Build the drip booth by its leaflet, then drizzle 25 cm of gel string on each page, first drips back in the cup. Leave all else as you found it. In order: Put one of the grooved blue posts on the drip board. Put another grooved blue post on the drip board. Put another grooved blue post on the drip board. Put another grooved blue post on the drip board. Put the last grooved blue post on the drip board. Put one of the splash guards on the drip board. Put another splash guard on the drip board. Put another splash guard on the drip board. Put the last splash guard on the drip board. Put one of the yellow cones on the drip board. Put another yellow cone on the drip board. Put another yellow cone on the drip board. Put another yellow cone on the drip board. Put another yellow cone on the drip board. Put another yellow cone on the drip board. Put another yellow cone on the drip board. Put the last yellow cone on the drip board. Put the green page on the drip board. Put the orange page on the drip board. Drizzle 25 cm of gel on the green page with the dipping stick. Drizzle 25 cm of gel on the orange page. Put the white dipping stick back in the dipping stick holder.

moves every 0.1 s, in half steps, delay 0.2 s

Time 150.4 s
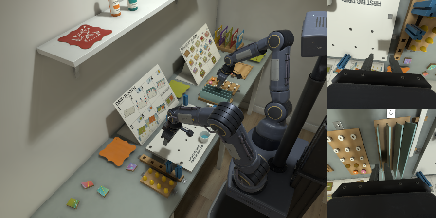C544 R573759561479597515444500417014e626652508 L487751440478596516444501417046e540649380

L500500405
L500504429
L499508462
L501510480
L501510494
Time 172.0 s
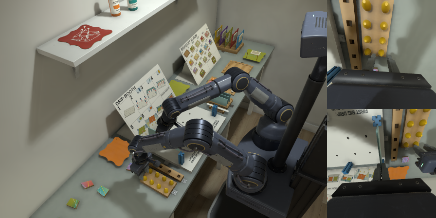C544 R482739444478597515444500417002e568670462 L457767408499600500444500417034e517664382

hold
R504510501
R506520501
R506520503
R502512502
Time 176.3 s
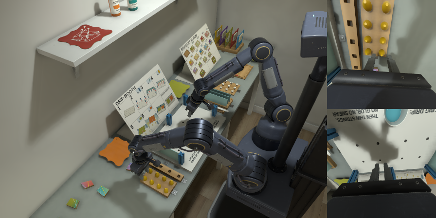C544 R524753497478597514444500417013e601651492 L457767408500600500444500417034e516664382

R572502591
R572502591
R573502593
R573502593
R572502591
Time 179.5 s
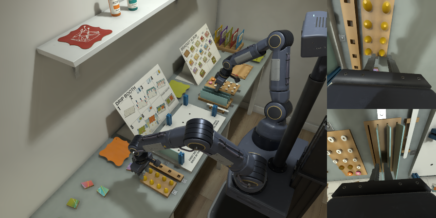C544 R569763556479597515444500417013e625653510 L457767409499600500444500417034e516664382

R502514498
hold
hold
R500500498500500500487
hold
hold
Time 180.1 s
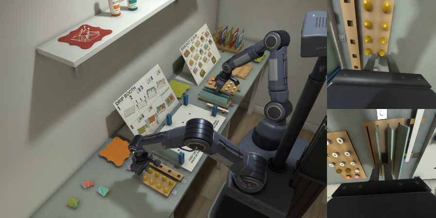C544 R569767556479597515444500417013e624654511 L457767409499600500444500417034e516664382

R502498500
hold
hold
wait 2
R502474498
R502446498
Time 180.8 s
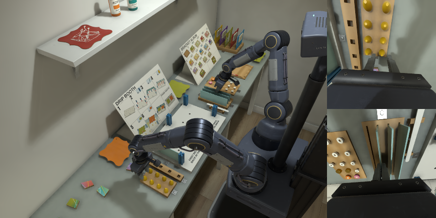C544 R569767556479597515444500417002e623654511 L457767409499600500444500417034e516664382

R500416498
R500398498
R497386495
R490394488500498500500
R469426475500486500500
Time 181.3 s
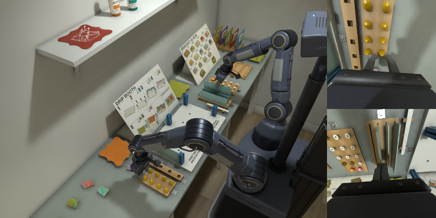C544 R569749556479597515444500417002e633650502 L457767409499600500444500417034e516664382

R451460459500474500500
R433486444500464500500
R423494434500462500500
R417498429500460500500
R419500430500460502500
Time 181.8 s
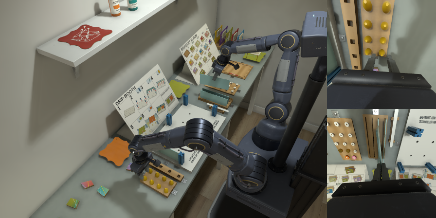C544 R557735546476597510461500408002e632649501 L457767409499600500444500417034e516664382

R419500430500460502500
R419498430500460500500
R418498427500460500500
R419498430498462500500
R423498432498462502500
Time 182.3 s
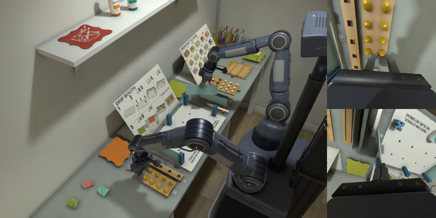C544 R536735528475597501496501400002e619651505 L457767409499600500444500417034e516664382

R421498432500460502500
R421498430500460502500
R419498430500460500500
R421498430500460500500
R421500430500460502500
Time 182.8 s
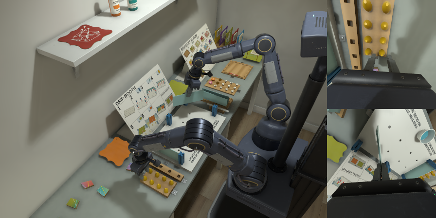C544 R514735510476597492531500405002e601657506 L457767409499600500444500417034e516664382

R421498430500462502500
R421498430500460502500
R421498432500460500500
R423498432500462500500
R425498435500462502500
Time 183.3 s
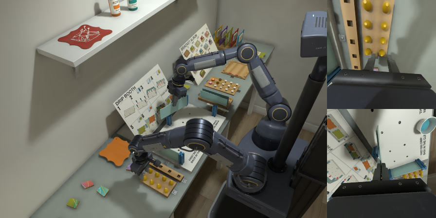C544 R493735492480597484563500422002e580668503 L457767408499600500444500417034e517664382

R430500437500466502500
R453506459500476502500
R475510476500486502500
R491510493
R498512498
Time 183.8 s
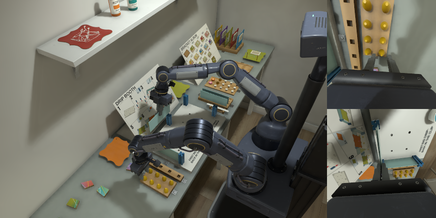C544 R476736478486597479582499443002e563681493 L456768408499600500444500417034e517664382

R502508500
R504506503
hold
hold
hold
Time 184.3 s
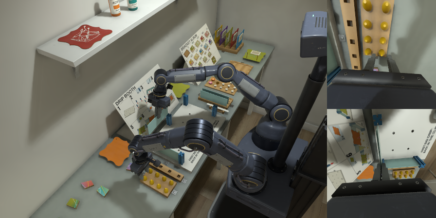C544 R475739478486597478583500444002e562682494 L457767408499600500444500417034e517664382

hold
hold
R506498501
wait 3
R504510503
R506520503
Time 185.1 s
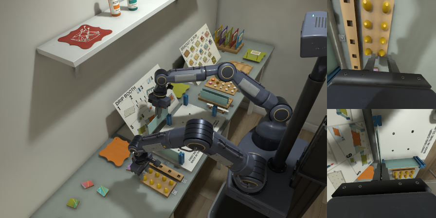C544 R475739478486597478583500444002e563682494 L457767408499600500444500417034e517664382

R506520503502498500500
R504512501
R504510501500500500500
R504512501
R502518500
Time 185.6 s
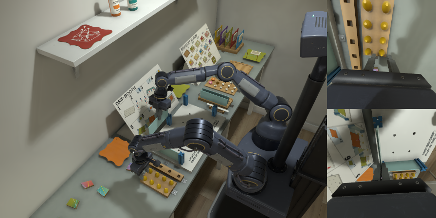C544 R476743478486597479583500444002e563682495 L457767408499600500444500417034e517664382

R502524500
R504532501
R504540501
R504546501
R504546501
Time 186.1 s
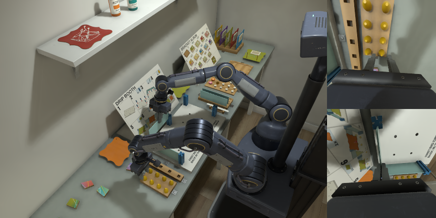C544 R476751478486597479583500444002e562684496 L457767408499600500444500417034e517664382

R502546500
R502542500
R504532501
R504520501
R504510501
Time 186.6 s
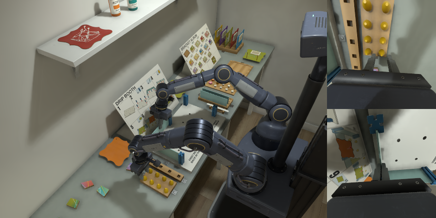C544 R476762478486597479583500444002e560688497 L457767408499600500444500417034e517664382

hold
hold
R502502500500500500514
hold
hold
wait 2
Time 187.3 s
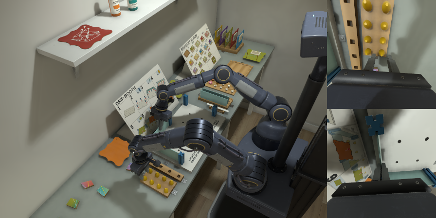C544 R476764478486597479583500444009e560688498 L457767408499600500444500417034e517664382

hold
R504484501
R504462501
R507444505500502500500
R518438513500508500497
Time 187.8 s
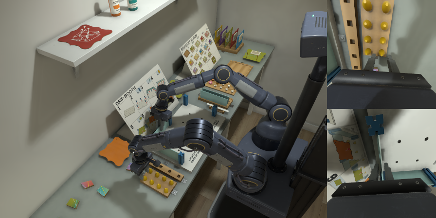C544 R476761478485597479583500444016e561687497 L457767408499600500444500417034e517664382

R536450529500516500500
R558474547500528500500
R572496559500536500500
R578502560500538500500
R578502562500538500500
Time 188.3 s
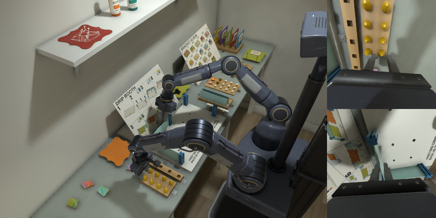C544 R486752487482597482571501430013e573674502 L457767408500600500444500417034e517664382

R576500561500538500500
R576502561500538498500
R578502564500538498500
R576502561500536500500
R578502562500536500500
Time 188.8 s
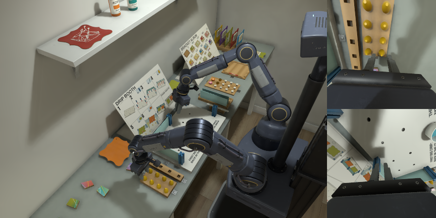C544 R506753503477597489543500410013e591662507 L457767408500600500444500417034e516664382

R578502562498538500500
R576502561498538500500
R576502561500538500500
R578502562500538498500
R580502562500538498500
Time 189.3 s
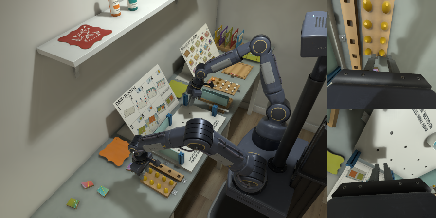C544 R525753519474596497510500401013e607656508 L457767409500600500444500417034e516664382

R578502562500538500500
R576502561500538500500
R580502562500538500500
R580502562500538498500
R580502562500538498500
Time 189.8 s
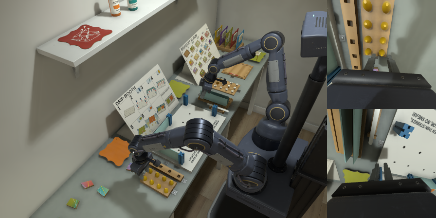C544 R545754535475597506476499403013e619652506 L457767409499600500444500417034e516664382

R576502559500538500500
R573502557502536500500
R556506544502528500500
R533514525500516500500
R518518513
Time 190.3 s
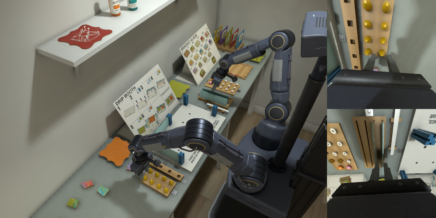C544 R564755549478597514447500415013e627650504 L457767409499600500444500417034e516664382

R508516503
R504512501
R500508498
R500504498
hold
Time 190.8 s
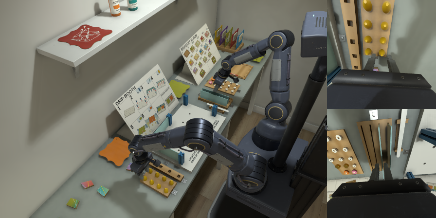C544 R566759551478597514445500417013e626651506 L457767409499600500444500417034e516664382

R502500500
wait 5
R500500498
hold
R500500498
hold
hold
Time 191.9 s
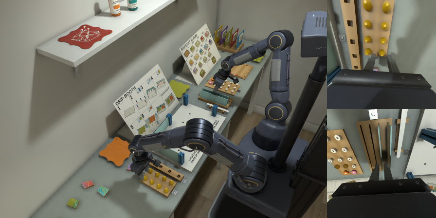C544 R566760551478597514445500417013e625651506 L457767409499600500444500417034e516664382

R503502496500502500500
R503508494502502500500
R503518494
R500528498
R502530498
R502524498
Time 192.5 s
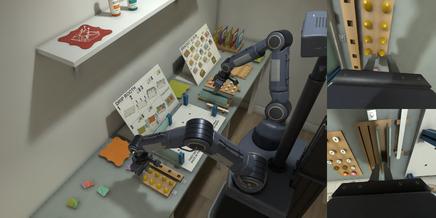C544 R566764550478596515444500417013e623652507 L457767409499600500444500417034e516664382

R502514498500500500500
hold
hold
R502498500500500500487
hold
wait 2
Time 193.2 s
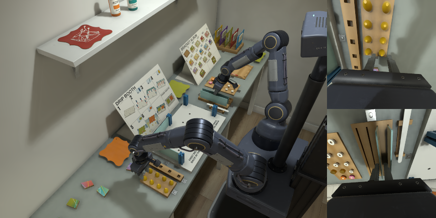C544 R566767550479597515444500417013e621653509 L457767409499600500444500417034e516664382

hold
hold
hold
hold
R500474498
R500448498
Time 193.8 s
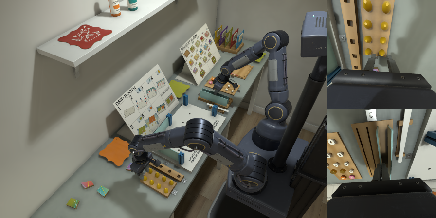C544 R566767550479597515444501417002e621653509 L457767409499600500444500417034e516664382

R500416498
R500400498
R496386497
R489394494500498500500
R477426489500486500500
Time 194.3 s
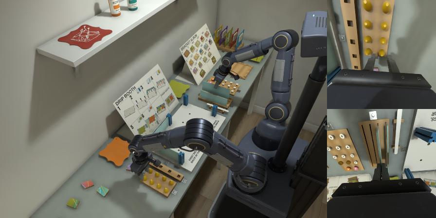C544 R565746550479597515444500417002e632649501 L457767409499600500444500417034e516664382

R468462483500472500500
R459486478500464500500
R451494475500462500500
R447498472500462500500
R447498472500462500500
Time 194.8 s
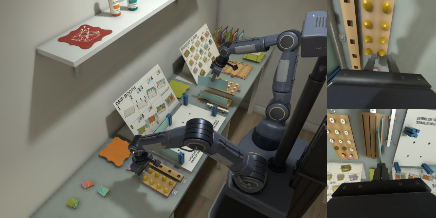C544 R556735545476597510465501406002e631649501 L457767409499600500444500417034e516664382

R445500472500460500500
R447498472500460502500
R447498472500460502500
R449498472500462500500
R447500472500462500500
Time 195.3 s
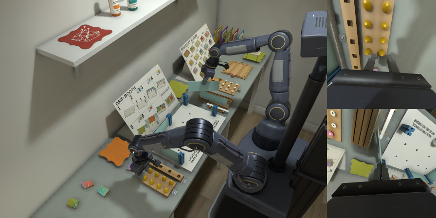C544 R542735538474597501500501400002e623651505 L457767409499600500444500417034e516664382

R448498470500462502500
R449498472500462502500
R449498472500460500500
R449498472500460500500
R447498472500462500500
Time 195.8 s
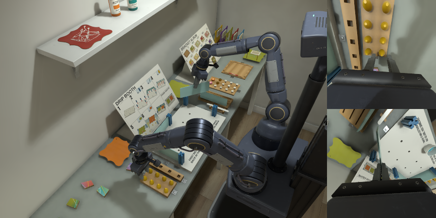C544 R528735531476597491535500406002e612655509 L457767409499600500444500417034e516664382

R449500472500462502500
R449500472500462502500
R451498473500462500500
R449498472500462500500
R451498473500462500500
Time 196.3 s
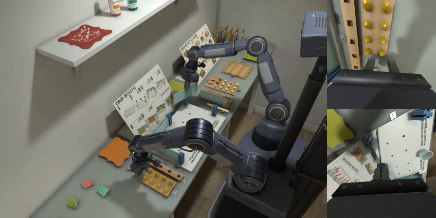C544 R514735524480597483565500424002e599662513 L457767409499600500444500417034e517664382

R455500475500464502500
R468504481500474502500
R483510490500486500500
R494512497
R500512500
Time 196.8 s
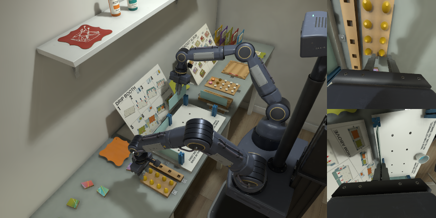C544 R504737519485597479582500443002e588668513 L457767409499600500444500417034e517664382

R502510500
R502506500
R502502500
hold
hold
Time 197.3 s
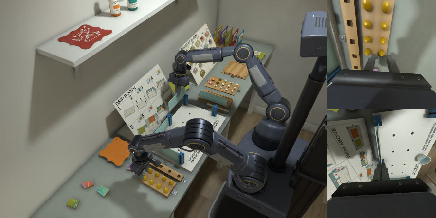C544 R503739519485597479582500443002e587669514 L457767408499600500444500417034e517664382

hold
R506512501502498500500
R508522503
R506520503500498500500
R504512503
R502510500
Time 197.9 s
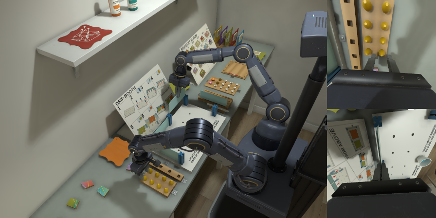C544 R504742520486597479583500444002e587670514 L457767408499600500444500417034e517664382

R502514500
R502518500
R502524500
R504532499
R504542499
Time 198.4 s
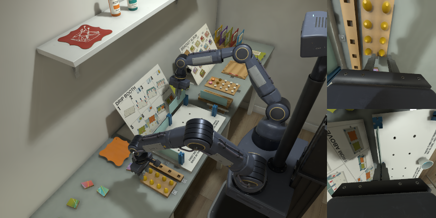C544 R504746520486597479583500445002e587671515 L457767409499600500444500417034e517664382

R502544500
R502546500
R502546500
R502544498
R502532500
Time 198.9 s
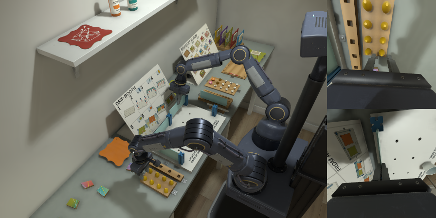C544 R504758520486597479583500445002e584675517 L457767409499600500444500417034e517664382

R502518500
R504508501
hold
hold
R502504498500500500514
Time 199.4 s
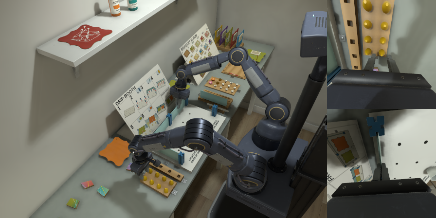C544 R504763520485597479583501445002e584676518 L457767408499600500444500417034e517664382

hold
hold
hold
R502502500
hold
R504484501
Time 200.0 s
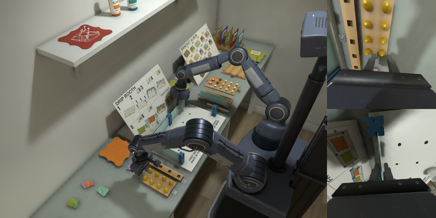C544 R504764520485597479583500445016e583676518 L457767409499600500444500417034e517664382

R502464500
R506444501500504500500
R516438504500508500497
R527450510500516500500
R536474515500528500500
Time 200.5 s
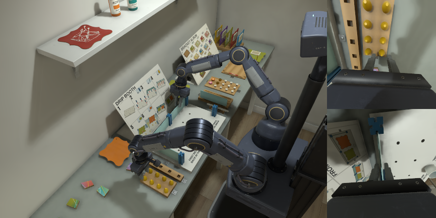C544 R504756520485597479582501443016e587672517 L457767409499600500444500417034e517664382

R544494518500536500500
R549502521500538500500
R551502522500538500500
R549502521500538500500
R549502521500538500500
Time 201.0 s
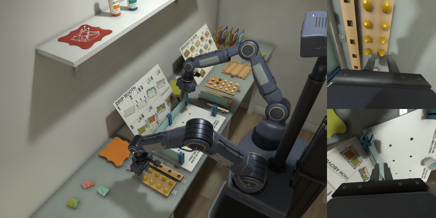C544 R514752524480597484564501423013e598664515 L457767409499600500444500417034e517664382

R551502522500538500500
R549502521500538500500
R551502522500538500500
R549502521500538500500
R551502522500538500500
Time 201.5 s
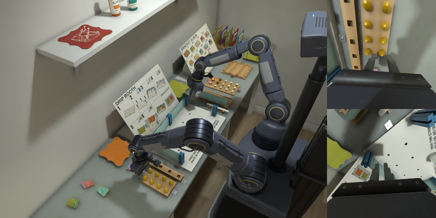C544 R527753530475597492534501406013e607658512 L457767409499600500444500417034e516664382

R549502521500538500500
R551502522500538498500
R551502522500538498500
R551502522500536500500
R551502522500536500500
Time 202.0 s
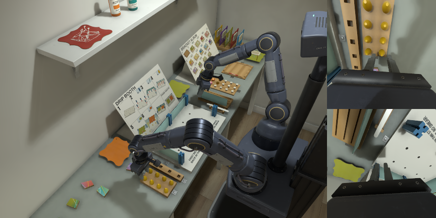C544 R540754536474597501499501400013e615653508 L457767409499600500444500417034e516664382

R551502522500538500500
R551502522500538500500
R551502522500538500500
R548502519500536500500
R542502516500534500500
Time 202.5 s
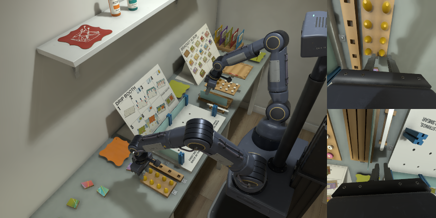C544 R553755541476597509466500406013e622651504 L457767409499600500444500417034e516664382

R534506513500528500500
R527514510500518500500
R515516506
R508516501
R504512499
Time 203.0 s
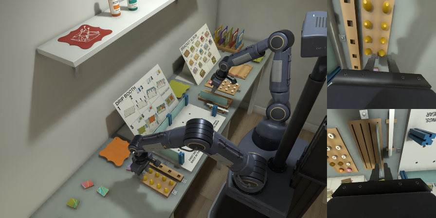C544 R562757545479597514445500417013e624650503 L457767409499600500444500417034e516664382

R502508498
R500504500
R500502500
hold
hold
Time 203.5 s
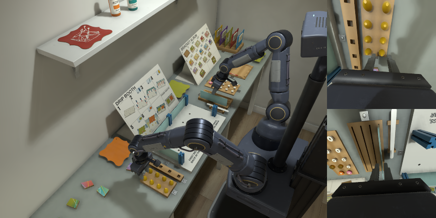C544 R562760545479597514445500417013e623650504 L457767409499600500444500417034e516664382

R503502496500502500500
R503508494
R503520496
R502530498
R502530498
R502526498
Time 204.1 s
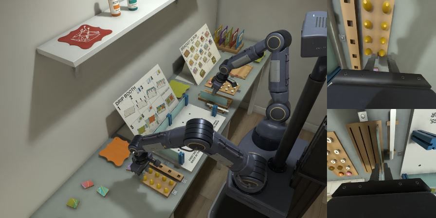C544 R562763545479597515444500417013e620651505 L457767409499600500444500417034e516664382

R504514499
hold
R502498500
R500498500500500500487
hold
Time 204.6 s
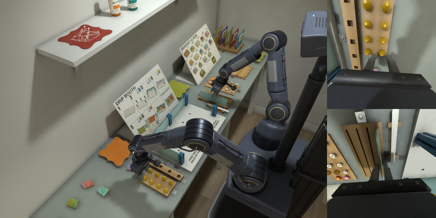C544 R563767544479597515444500417013e618652506 L457767409499600500444500417034e516664382

hold
hold
hold
hold
R502478498
